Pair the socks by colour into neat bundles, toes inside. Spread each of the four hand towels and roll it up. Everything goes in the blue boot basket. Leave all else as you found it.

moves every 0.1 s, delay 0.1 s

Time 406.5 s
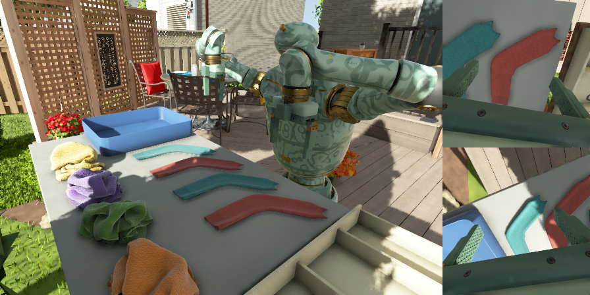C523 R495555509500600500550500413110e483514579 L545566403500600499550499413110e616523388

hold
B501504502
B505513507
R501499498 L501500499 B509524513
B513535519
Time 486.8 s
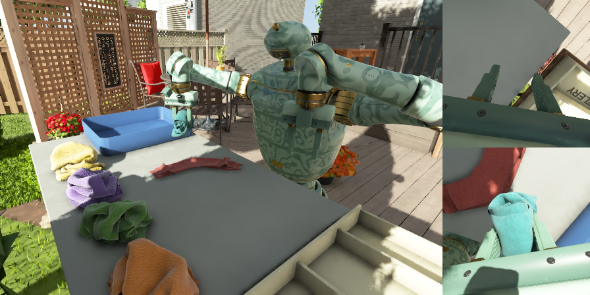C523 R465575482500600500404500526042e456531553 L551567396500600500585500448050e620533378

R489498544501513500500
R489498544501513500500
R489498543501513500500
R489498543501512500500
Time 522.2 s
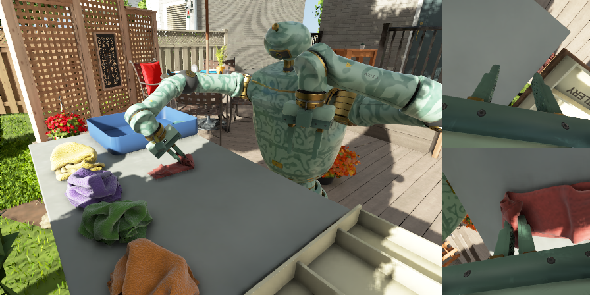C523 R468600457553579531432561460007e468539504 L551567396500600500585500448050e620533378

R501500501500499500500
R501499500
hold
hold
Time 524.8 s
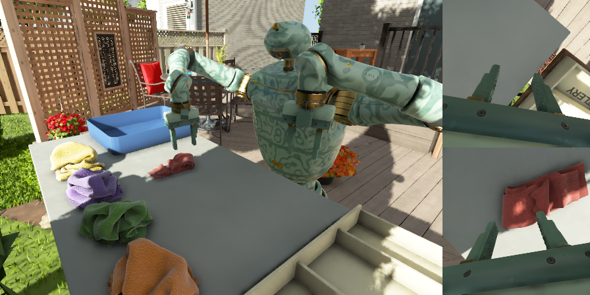C523 R471588459503600501412503452060e463517529 L551567396500600500585500448050e620533378

R500500500500500500500
R500499500
R500500500501500500522
R497505499500502501500
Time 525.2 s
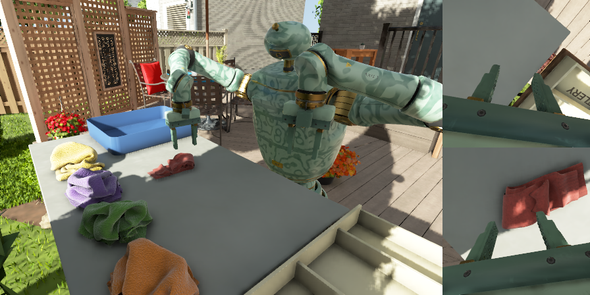C523 R471588459503600501412503452065e464517528 L551567396500600500585500448050e620533378

R493511498500504502539
R491514498500504502500
R492514498500504503500
R495514499499503503500
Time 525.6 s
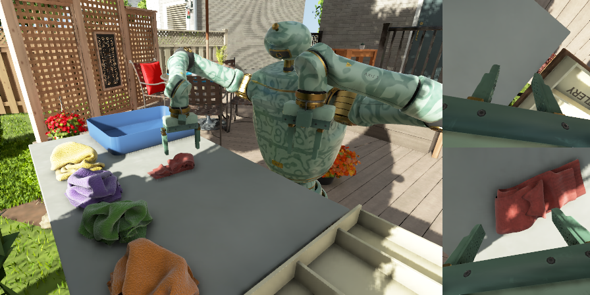C523 R467593458500600501409501458104e463520527 L551567396500600500585500448050e620533378

R499514499498501503500
R501514500499500503500
R500514501499499503500
R500514501498500503500
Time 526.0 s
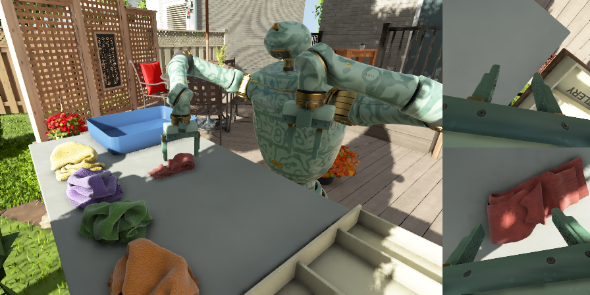C523 R467600457496600499409496458104e462522526 L551567396500600500585500448050e620533378

R500514501498500503486
R501508500
R501501500500500501475
R501499501
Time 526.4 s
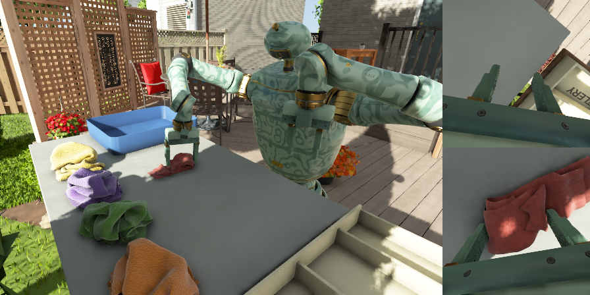C523 R467604457493600498409493458074e461524526 L551567396500600500585500448050e620533378

R501499501499500501490
R501499501499500501490
R501499501500500500495
R501499500500500500500
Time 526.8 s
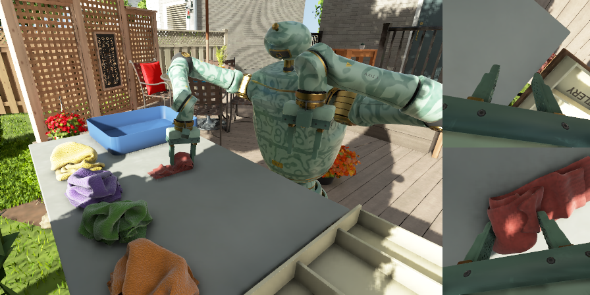C523 R467604458492600497409492458059e461524526 L551567396500600500585500448050e620533378

hold
hold
R500499501500500500490
R500499501500500500490
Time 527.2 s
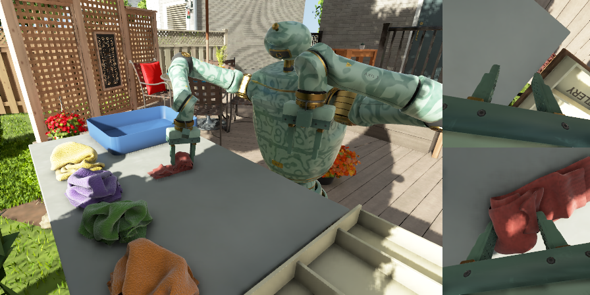C523 R467604457492600497410492458050e461524526 L551567396500600500585500448050e620533378

R501499501500500500497
hold
hold
R500500500500500500490
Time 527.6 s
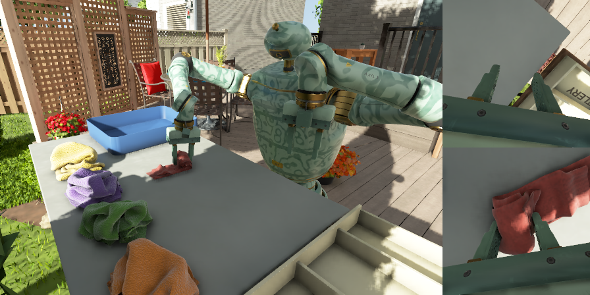C523 R467604458492600497410492458047e461523526 L551567396500600500585500448050e620533378

R501500500500500500490
R501499501500500500497
hold
hold
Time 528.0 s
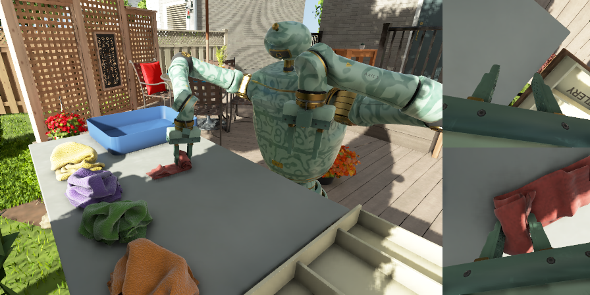C523 R467603458492600497410492458034e461523526 L551567396500600500585500448050e620533378

R501500500500500500490
R501500500500500500490
R501499500500500500497
hold
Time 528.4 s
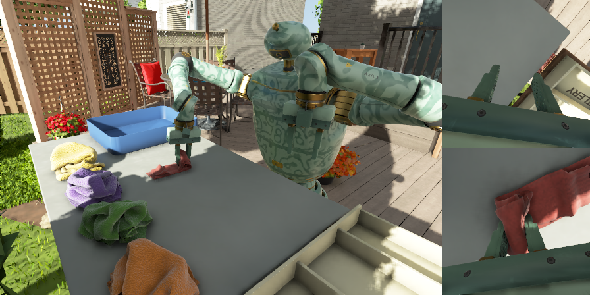C523 R468603458492600498410492458022e461523526 L551567396500600500585500448050e620533378

R500500501500500500490
R500500501500500500490
R500500500500500499492
hold
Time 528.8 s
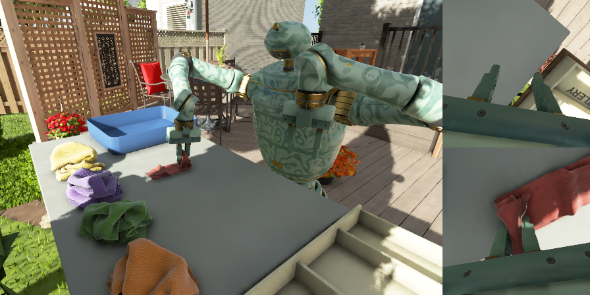C523 R468603458493600498409492458013e461524526 L551567396500600500585500448050e620533378

hold
hold
R508499506502498496500
R515498511504496492500
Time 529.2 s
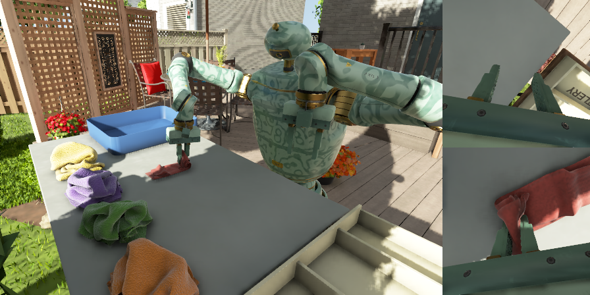C523 R469603458495600499410495457013e461524526 L551567396500600500585500448050e620533378

R518497513504496491500
R519496512504496491500
R518496512504496492500e500498502
R516497512505496491500
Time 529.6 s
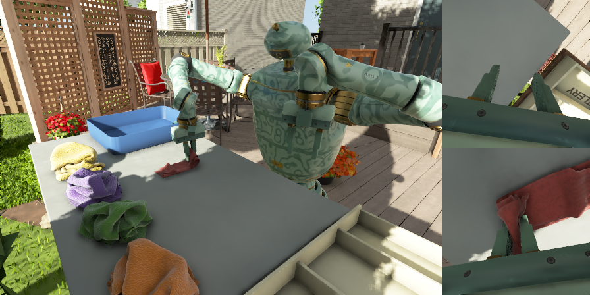C523 R477602464508600505413509452013e461524529 L551567396500600500585500448050e620533378

R511496508506496489500
R505495504508496488500
R502495502509497487500
R502495501508497487500
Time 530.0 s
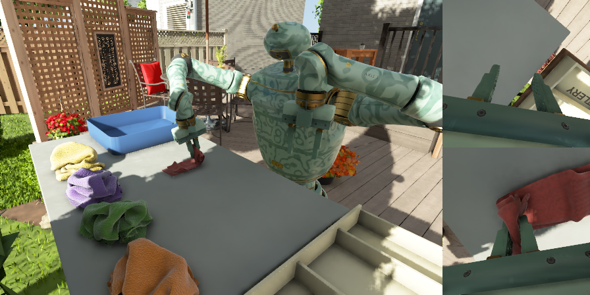C523 R479600466524596516419529449012e461525526 L551567396500600500585500448050e620533378

R502495501508497487500
R502494501508497487500
R500496499508498488500
R498499498507499490500
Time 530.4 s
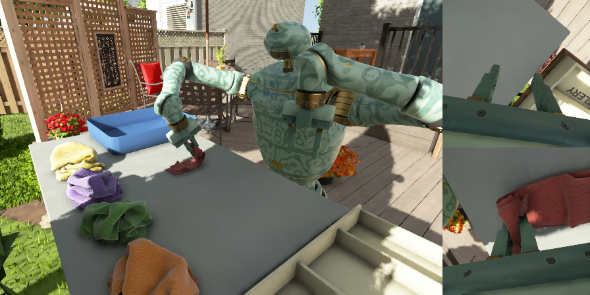C523 R480598466541586529429550451012e462529519 L551567396500600500585500448050e620533378

R496500498507499490500
R496500498507499490500
R497500497507499490500
R497500497507499491500
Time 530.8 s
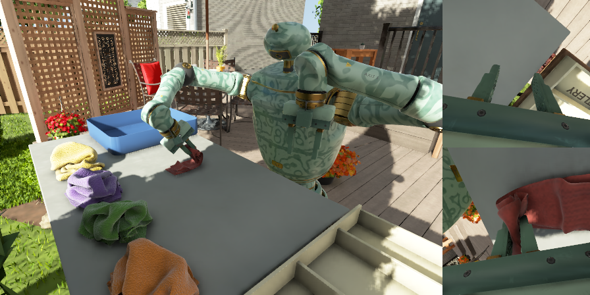C523 R478598465553576538438565456012e465534511 L551567396500600500585500448050e620533378

R497501497506500492500
R497502498505500494500
R497503499504500495500
R498502498504500495500
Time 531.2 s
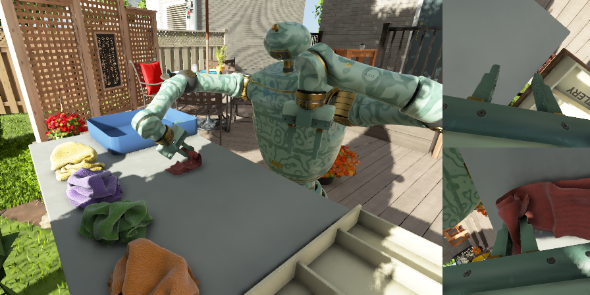C523 R476599463560567543446574461012e468539503 L551567396500600500585500448050e620533378

hold
hold
hold
R501500501500500499500
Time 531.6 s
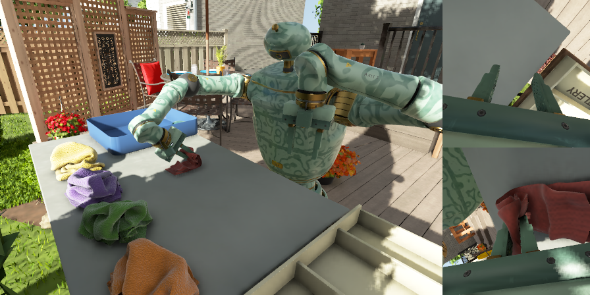C523 R476599463562564545447577463012e469541501 L551567396500600500585500448050e620533378

R501500500
R499500498499499501500
R497500496497496503500
R496499494496494504500
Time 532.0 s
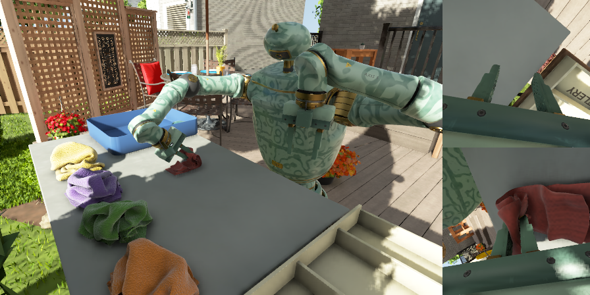C523 R475600462560566545447575460012e470541500 L551567396500600500585500448050e620533378

R496500493496494505500
R496500494496496505510
R496499496496498505503
R496498497497500504500
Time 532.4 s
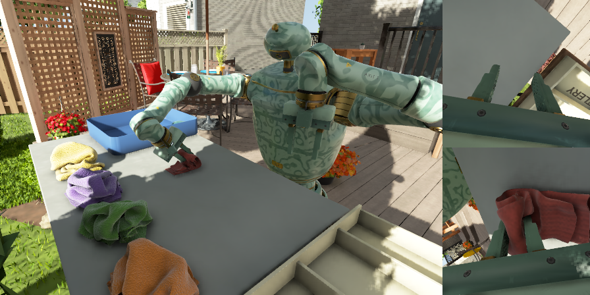C523 R473600459552573544445568452016e471539499 L551567396500600500585500448050e620533378

R497498497497500503508
R497498497497500503517
R497498497497500504500
R496494496496500505504e496496507
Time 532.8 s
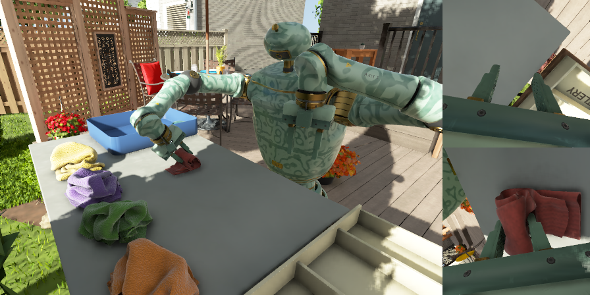C523 R471599457548578541441563449034e471538500 L551567396500600500585500448050e620533378

R494487495494500507500e495490510
R493483495493500508504e496483512
R494482494492500508500
R496485496492500509507
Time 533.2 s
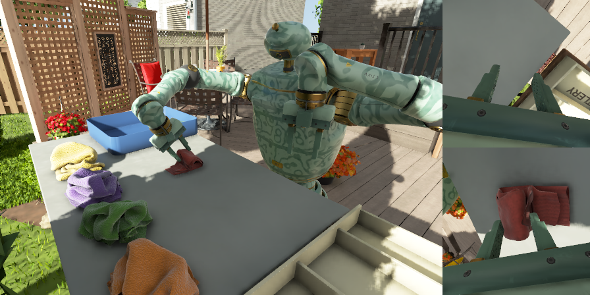C523 R469593455539586533435551444042e469532505 L551568396500600500585500448050e620533378

R500489501492501511500
R504493505491501511507
R506494505490501511500
R506494504490501511508
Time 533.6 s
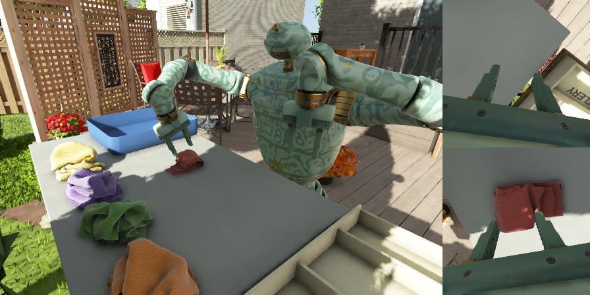C523 R470589456524595520427531439056e465525516 L551567396500600500585500448050e620533378

R505493504491501511500
R506493504491501511506
R506493505491501511500
R504494504493501509500
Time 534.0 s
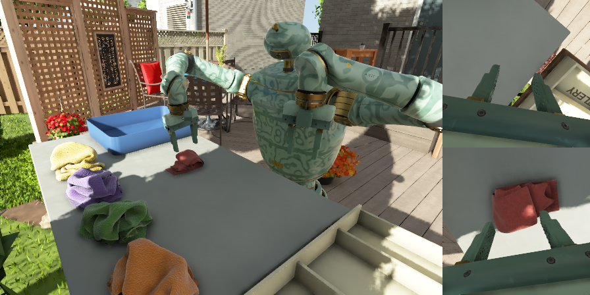C523 R472587458507600506423509437070e463520526 L551567396500600500585500448050e620533378

hold
R501499500499500500500
hold
R501499501500500500500
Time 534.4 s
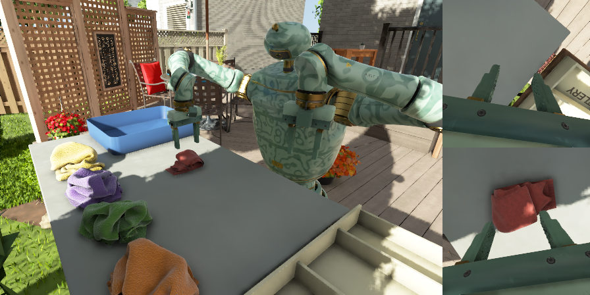C523 R473586458503600502422504437070e463519528 L551568396500600500585500448050e620533378

hold
hold
R497504497504500495510
R494508494508500490520
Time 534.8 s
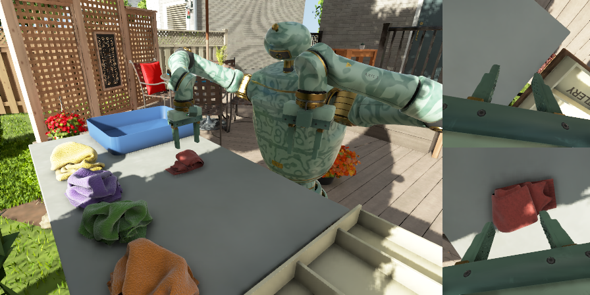C523 R472587458506600505422508437071e463520526 L551567396500600500585500448050e620533378

R494510492510500488500
R494509492510500489510
R494508492509500489500
R495508493508501489500
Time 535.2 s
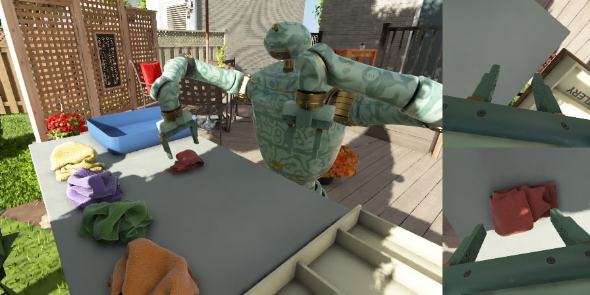C523 R469591454524595520426531440100e465526514 L551567396500600500585500448050e620533378

R497511495505500493500
R499513499503500497500
R500515501502500499500
R501514501501500499500
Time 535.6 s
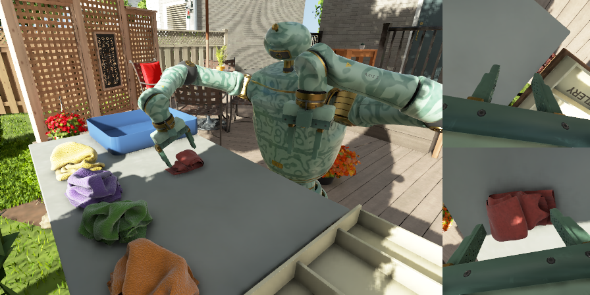C523 R468596453531592525428540443100e467532508 L551567396500600500585500448050e620533378

R504508503
R508502506499500501503
R510500508
R510500509499500501500
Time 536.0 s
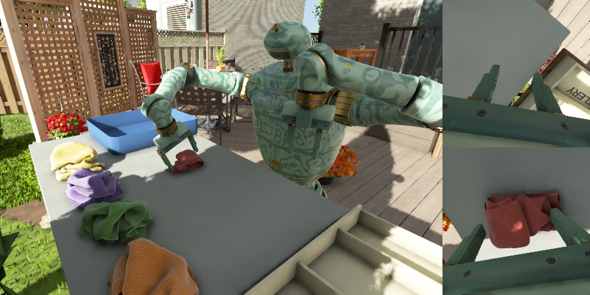C523 R471599455531592525428540443103e465532510 L551567396500600500585500448050e620533378

R510499508
R511498508499500501500
R510499508
R509500508499500501500
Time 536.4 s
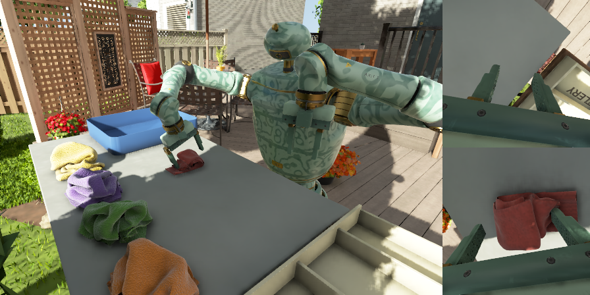C523 R475599458529593524428538442103e463531515 L551567396500600500585500448050e620533378

R506503506496500506500
R503506503492500511497
R502506502490500513500
R502506501489500513500
